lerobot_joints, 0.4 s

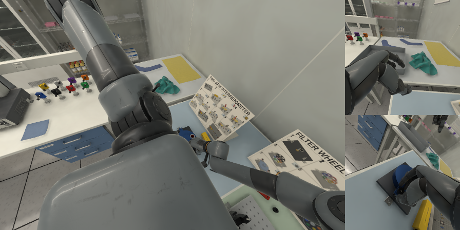R joints 87 -7 -128 78 55 0 35, 307 253 58, -1 0 -100, -27 96 0, 25, tips 17 26 123, 25 68 125, 6 67 125, -13 40 67. L joints 36 127 -123 122 -24 -48 -134, 217 647 224, 61 22 -76, 34 -94 -1, 37, tips 17 -9 124, 27 -83 125, 6 -44 75, -13 -40 66. Torso joints 872. Base. Head 66 53. Camera 80 69 759, 25 55 -79, 91 -41 0
{"right_j1.pos": 87.1, "right_j2.pos": -7.4, "right_j3.pos": -127.7, "right_j4.pos": 78.4, "right_j5.pos": 54.8, "right_j6.pos": 0.2, "right_j7.pos": 35.2, "right_grip.pos": 26, "right_thumb_x.pos": 16.6, "right_thumb_y.pos": 26.1, "right_thumb_z.pos": 123.3, "right_index_x.pos": 25.4, "right_index_y.pos": 67.7, "right_index_z.pos": 124.6, "right_middle_x.pos": 5.6, "right_middle_y.pos": 67.2, "right_middle_z.pos": 124.8, "right_ring_x.pos": -13.1, "right_ring_y.pos": 40.2, "right_ring_z.pos": 66.8, "left_j1.pos": 36.3, "left_j2.pos": 127.3, "left_j3.pos": -123.0, "left_j4.pos": 122.2, "left_j5.pos": -24.4, "left_j6.pos": -48.3, "left_j7.pos": -134.2, "left_grip.pos": 39, "left_thumb_x.pos": 17.1, "left_thumb_y.pos": -9.4, "left_thumb_z.pos": 123.5, "left_index_x.pos": 26.8, "left_index_y.pos": -82.7, "left_index_z.pos": 124.8, "left_middle_x.pos": 5.6, "left_middle_y.pos": -44.0, "left_middle_z.pos": 74.9, "left_ring_x.pos": -13.1, "left_ring_y.pos": -40.2, "left_ring_z.pos": 66.3, "t1.pos": 872.4, "forward.pos": 0.0, "left.pos": 0.0, "turn_left.pos": 0.0, "pan.pos": 65.9, "tilt.pos": 52.6}

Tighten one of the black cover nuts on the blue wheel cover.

{"right_j1.pos": 86.7, "right_j2.pos": -7.0, "right_j3.pos": -127.1, "right_j4.pos": 78.7, "right_j5.pos": 54.5, "right_j6.pos": -0.5, "right_j7.pos": 35.1, "right_grip.pos": 22, "right_thumb_x.pos": 16.6, "right_thumb_y.pos": 28.6, "right_thumb_z.pos": 123.3, "right_index_x.pos": 25.4, "right_index_y.pos": 64.2, "right_index_z.pos": 124.6, "right_middle_x.pos": 5.6, "right_middle_y.pos": 63.2, "right_middle_z.pos": 124.8, "right_ring_x.pos": -13.2, "right_ring_y.pos": 40.0, "right_ring_z.pos": 66.1, "left_j1.pos": 36.3, "left_j2.pos": 127.3, "left_j3.pos": -123.0, "left_j4.pos": 122.2, "left_j5.pos": -24.4, "left_j6.pos": -48.3, "left_j7.pos": -134.2, "left_grip.pos": 39, "left_thumb_x.pos": 17.0, "left_thumb_y.pos": -9.6, "left_thumb_z.pos": 123.5, "left_index_x.pos": 27.2, "left_index_y.pos": -83.3, "left_index_z.pos": 124.8, "left_middle_x.pos": 5.6, "left_middle_y.pos": -44.0, "left_middle_z.pos": 75.0, "left_ring_x.pos": -13.4, "left_ring_y.pos": -40.8, "left_ring_z.pos": 65.8, "t1.pos": 872.3, "forward.pos": 0.0, "left.pos": 0.0, "turn_left.pos": 0.0, "pan.pos": 65.9, "tilt.pos": 52.6}
